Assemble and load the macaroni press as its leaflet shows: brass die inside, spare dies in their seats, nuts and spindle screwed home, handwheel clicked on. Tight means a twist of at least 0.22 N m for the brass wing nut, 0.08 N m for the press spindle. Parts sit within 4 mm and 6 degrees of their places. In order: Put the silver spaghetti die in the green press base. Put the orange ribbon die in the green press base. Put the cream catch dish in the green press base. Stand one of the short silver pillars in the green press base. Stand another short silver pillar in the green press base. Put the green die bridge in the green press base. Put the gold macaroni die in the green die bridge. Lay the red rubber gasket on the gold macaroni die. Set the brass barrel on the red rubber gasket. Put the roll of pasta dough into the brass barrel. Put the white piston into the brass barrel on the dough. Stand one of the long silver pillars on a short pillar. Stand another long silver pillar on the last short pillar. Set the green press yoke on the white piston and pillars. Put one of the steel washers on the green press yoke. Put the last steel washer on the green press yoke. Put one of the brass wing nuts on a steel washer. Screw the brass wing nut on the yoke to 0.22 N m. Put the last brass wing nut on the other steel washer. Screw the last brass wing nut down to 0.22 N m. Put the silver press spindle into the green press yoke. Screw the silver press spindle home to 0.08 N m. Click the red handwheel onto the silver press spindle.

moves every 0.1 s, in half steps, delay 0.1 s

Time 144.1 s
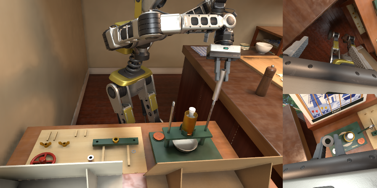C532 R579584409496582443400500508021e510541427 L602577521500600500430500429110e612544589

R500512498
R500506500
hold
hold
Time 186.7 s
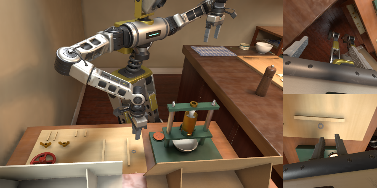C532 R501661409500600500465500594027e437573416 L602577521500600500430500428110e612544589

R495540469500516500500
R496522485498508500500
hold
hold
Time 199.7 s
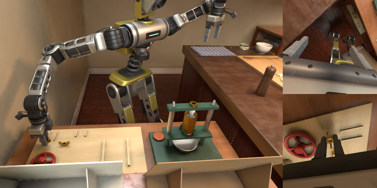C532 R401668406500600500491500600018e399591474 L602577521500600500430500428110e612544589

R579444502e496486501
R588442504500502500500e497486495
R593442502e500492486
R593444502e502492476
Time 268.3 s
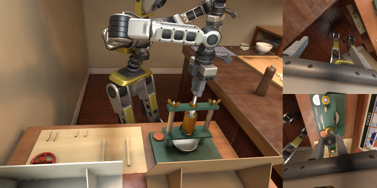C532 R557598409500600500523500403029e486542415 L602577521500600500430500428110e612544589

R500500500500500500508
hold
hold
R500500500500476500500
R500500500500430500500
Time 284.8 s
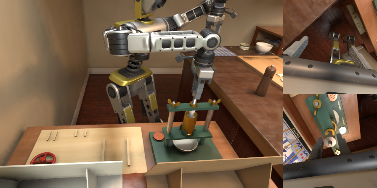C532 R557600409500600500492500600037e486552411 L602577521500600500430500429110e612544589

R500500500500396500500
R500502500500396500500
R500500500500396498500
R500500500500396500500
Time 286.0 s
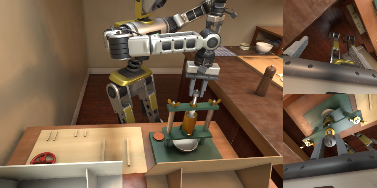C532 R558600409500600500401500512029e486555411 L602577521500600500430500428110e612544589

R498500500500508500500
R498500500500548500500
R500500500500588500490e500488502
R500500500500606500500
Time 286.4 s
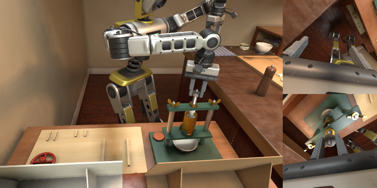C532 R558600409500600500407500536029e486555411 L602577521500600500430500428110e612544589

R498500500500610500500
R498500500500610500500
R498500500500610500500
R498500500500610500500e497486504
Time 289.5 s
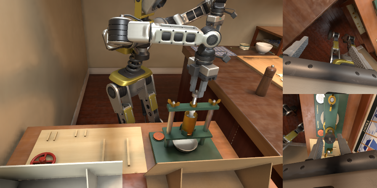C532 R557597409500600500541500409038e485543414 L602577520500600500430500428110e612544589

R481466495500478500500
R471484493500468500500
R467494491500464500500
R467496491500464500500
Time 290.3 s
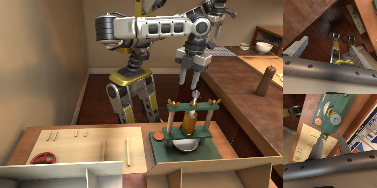C532 R546589406501600500576499435038e474543413 L602577521500600500430500428110e612544589

R467504491500466500500
R463508490500466500500
R453514489500466500500
R445518487500464500500
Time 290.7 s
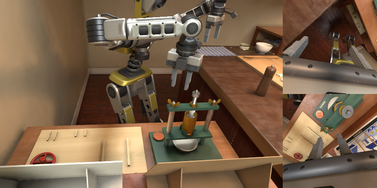C532 R538590404500600500591500458038e467545412 L602577521500600500430500428110e612544589

R441526489500464500500
R441532489500464500500
R441538487500464500500
R441542487500462502500
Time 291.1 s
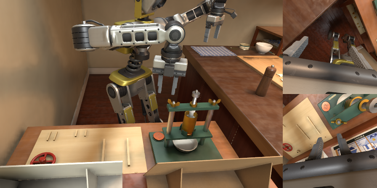C532 R526595402501600500599499484038e455550412 L602577521500600500430500428110e612544589

R439544488500462502500
R437544488500464500500
R435546488500464500500
R433548488500464500500
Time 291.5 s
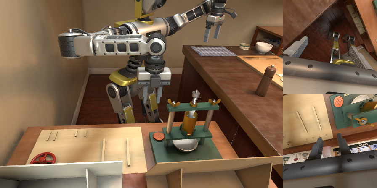C532 R512604399500600500599500512038e442558414 L602577521500600500430500428110e612544589

R431546489500464500500
R429546489500462500500
R427548489500462500500
R425548488500464502500
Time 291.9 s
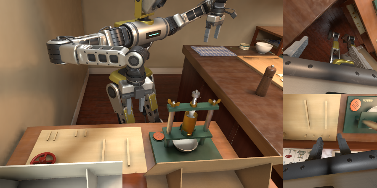C532 R497615397501600500592499539038e429566420 L602577521500600500430500428110e612544589

R419548487500464502500
R415550487500464500500
R411552486500464500500e449538557
R409552486500466500500
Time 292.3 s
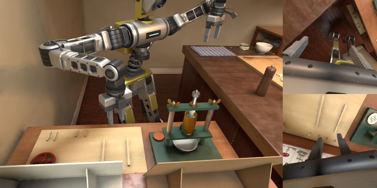C532 R479626394500600500578500563038e417573430 L602577521500600500430500428110e612544589

R409550486500470500500
R407548488500472502500
R413544488500472500500
R419540487498470500500
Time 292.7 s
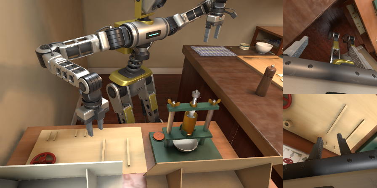C532 R459637391500600500561500580038e408579442 L602577521500600500430500428110e612544589

R423538486498466500500e483512534
R423540488500462500500e487514528
R419540487500462500500e490510523
R415540487500464502500e491502521
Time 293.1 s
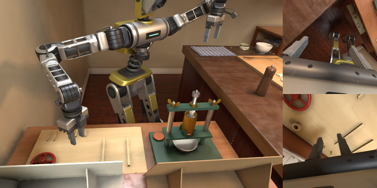C532 R441646389501600500539499592038e404582450 L602577521500600500430500428110e612544589

R411544486500462502500e493504517
R409544486500462500500
R411542486498464500500
R415540487498466500500
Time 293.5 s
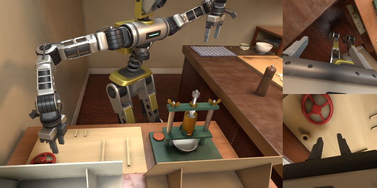C532 R422656386500600501512499599038e403583453 L602577521500600500430500429110e612544589

R431532489500474502500
R453522491500482502500e505508493
R476512496500490500500
hold
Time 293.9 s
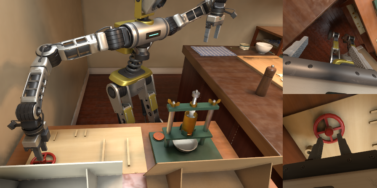C532 R407663383500600500491500600038e404584451 L602577520500600500430500428110e612544589

hold
hold
hold
hold
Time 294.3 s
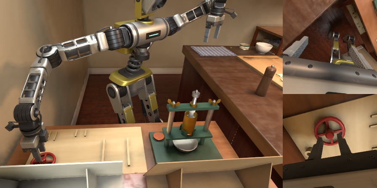C532 R406663383500600500490500600038e404584451 L602577521500600500430500428110e612544589

R500514500
R500530500
R500534498
R500530498
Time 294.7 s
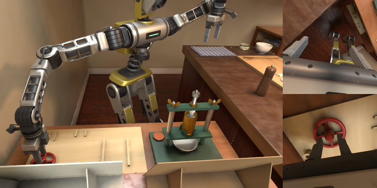C532 R406667383500600500490500600038e404585450 L602577521500600500430500429110e612544589

R500522500
R498512502
R500504500
hold
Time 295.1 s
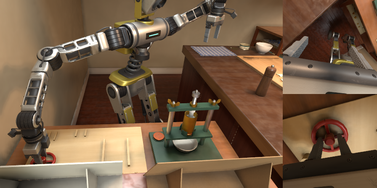C532 R406671383500600500490500600038e406585448 L602577521500600500430500429110e612544589

hold
R500500500500500500480
hold
hold
hold
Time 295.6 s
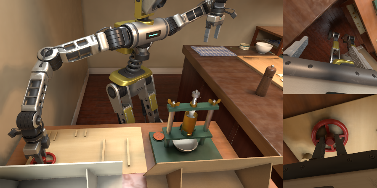C532 R406671383500600500490500600025e406585448 L602577521500600500430500428110e612544589

hold
R500500500500500500491
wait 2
R500480500e496500512
R506460501e491496517
R532450503500494500500
R560448505500486500500
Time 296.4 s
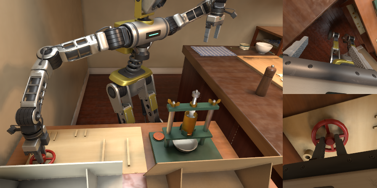C532 R407666384500600500490500599025e405585450 L602577520500600500430500428110e612544589

R580448508500482500500
R590450510500482500500e498492500
R594448509500480500500e504496490
R594446509500478498500e506494485
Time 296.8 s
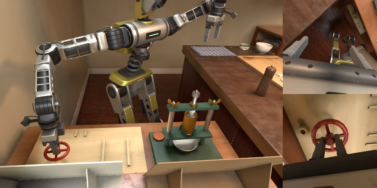C532 R425655385500600500476500597025e403582452 L602577521500600500430500428110e612544589

R592448510502478498500e510490477
R592448510502478500500e513490472
R592448508500476500500e517492466
R592448508500476498500
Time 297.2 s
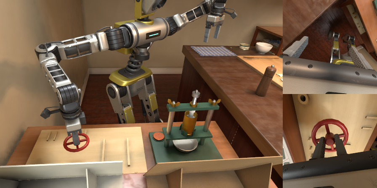C532 R445643387500600500460500592025e405580447 L602577520500600500430500428110e612544589

R592448510500480498500
R593448512500484500500
R593446511500484500500
R592446510500484500500
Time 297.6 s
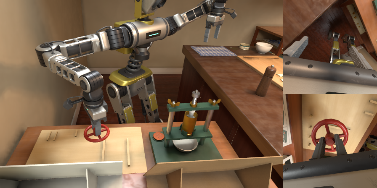C532 R466632389500600500447500585025e410577438 L602577520500600500430500428110e612544589

R590446510500484500500
R592446510500482500500
R591446512500480498500
R589444514502478498500
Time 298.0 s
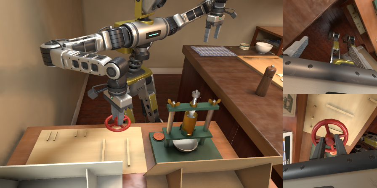C532 R486620391500600500436500577025e421571427 L602577520500600500430500428110e612544589

R589442514500476500500
R589442514500476500500e569458462
R587442516500476500500e572452469
R584440517500476500500e571456475
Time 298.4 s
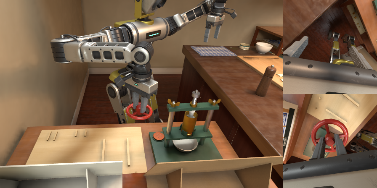C532 R508606395500600500422499562025e439560415 L602577520500600500430500428110e612544589

R584438519500474498500
R584438521500472498500
R583438523500472500500
R583442525500470500500
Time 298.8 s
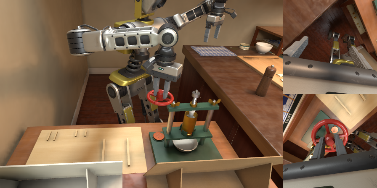C532 R524594399500600501412500547025e452554412 L602577520500600500430500429110e612544589

R581454525500470500500
R577468524498472498500
R566482520498470498500
R556492517500466500500e551486508
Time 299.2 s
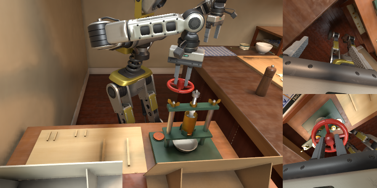C532 R541585404500600500404500526025e470547411 L602577521500600500430500428110e612544589

R550500516500464500500
R550504516500464500500
R548510514500466500500
R543516513500470500500
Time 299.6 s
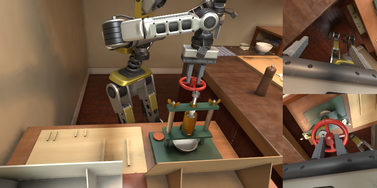C532 R553585408499600500400499499025e481545413 L602577521500600500430500428110e612544589

R525518508500482498500
R510518504500492498500
R500510500
hold
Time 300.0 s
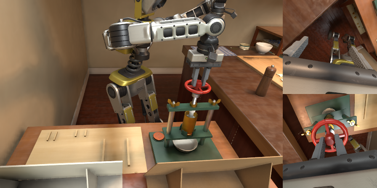C532 R558589409500600501401500487025e487547413 L602577520500600500430500429110e612544589

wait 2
R500502500
R502506498
R502510498
R500514500
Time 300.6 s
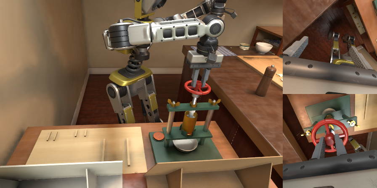C532 R558590409500600501401500487025e487547413 L602577521500600500430500428110e612544589

R500514500
R500514500
hold
hold
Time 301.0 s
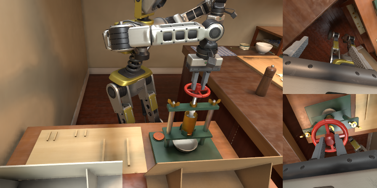C532 R558593409500600500401500487025e487549413 L602577521500600500430500428110e612544589

hold
R500504500
R500512500
R500516500
R500522500
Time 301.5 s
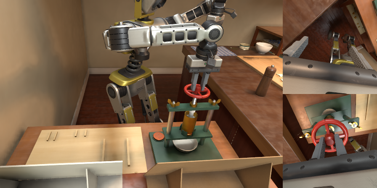C532 R558593409500600500401500487025e486549412 L602577521500600500430500428110e612544589

R500528500500500502500
R498532500
R498532500
hold
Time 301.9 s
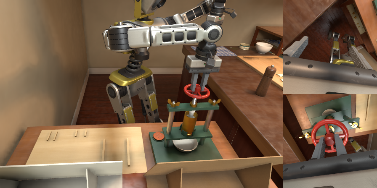C532 R558594409501600499401500487025e486549412 L602577521500600500430500428110e612544589

hold
R500522500
R500512500
R500502500500500500500
R500494500
hold
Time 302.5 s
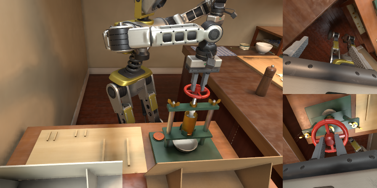C532 R558594409500600499401500487025e486549412 L602577521500600500430500428110e612544589

R500492500
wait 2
R500494500500500500510
R500494500500500500509
hold
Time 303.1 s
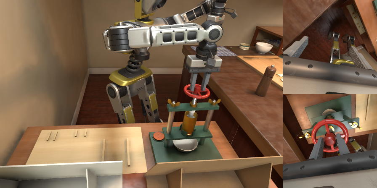C532 R558593409500600499401500487035e486549412 L602577520500600500430500429110e612544589

hold
hold
hold
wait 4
R500502502
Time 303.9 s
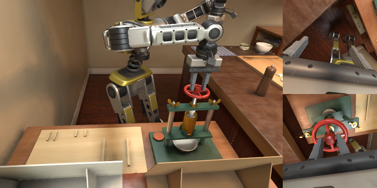C532 R558593409500600499401500487034e486549413 L602577521500600500430500428110e612544589

hold
hold
hold
R500482500
R496462499500500500507
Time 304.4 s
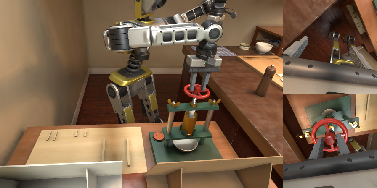C532 R558593409500600499401500487034e486549412 L602577521500600500430500428110e612544589

R477458503e481478503
R451464504500500500514e454482497
R423478502e427496491
R405494501500500500511e410508490
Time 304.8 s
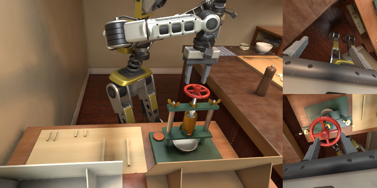C532 R552585409500600499401500487054e482545413 L602577521500600500430500428110e612544589

R402500503e408514494
R409500502502500502505e415516499
R427500503
R449502502
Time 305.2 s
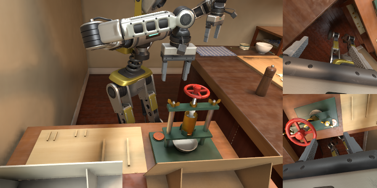C532 R532584410500600499401500487070e462548412 L602577521500600500430500429110e612544589

R476500500500500500500
hold
R500500500
hold
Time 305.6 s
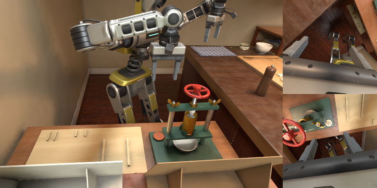C532 R525584410501600499401500487070e456550412 L602577521500600500430500428110e612544589

hold
hold
hold
hold
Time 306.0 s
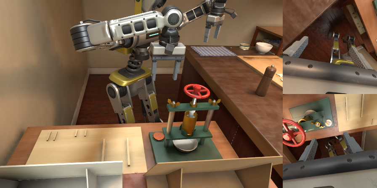C532 R525584410500600499401500487070e456550412 L602577521500600500430500428110e612544589

hold
hold
hold
hold
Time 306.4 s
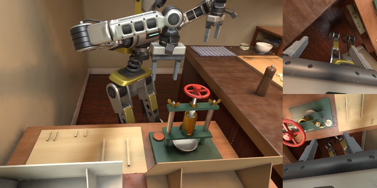C532 R525584410500600499401500487070e456550412 L602577521500600500430500428110e612544589

done
